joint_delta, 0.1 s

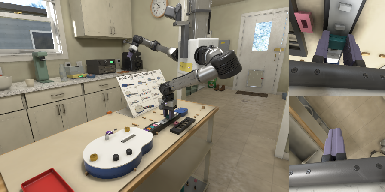R joints 135 72 -116 121 88 -76 -138, 479 -361 398, 52 2 -85, 10 -99 4, 0. L joints 86 68 -116 124 76 -66 -86, 365 321 56, -6 -5 -100, 58 -82 0, 29. Torso joints 398. Base. Camera 721 1159 436, -23 -93 -27, -97 25 -3

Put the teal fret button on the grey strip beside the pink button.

L500500500500500500500520 B500500500
